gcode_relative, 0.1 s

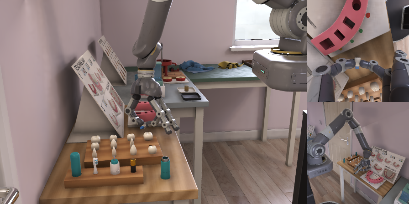R 532 -59 25, 3 16 -99, -93 37 3, 9, tips 0 -18 158, 30 109 169, 0 14 160, -30 107 170. Base. Camera 410 1018 435, 8 -96 -28, -100 -8 -2

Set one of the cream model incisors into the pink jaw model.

G91 G1 X-0.1 Y0.1 Z4.8 A0.0 B0.0 C0.0 S0.0
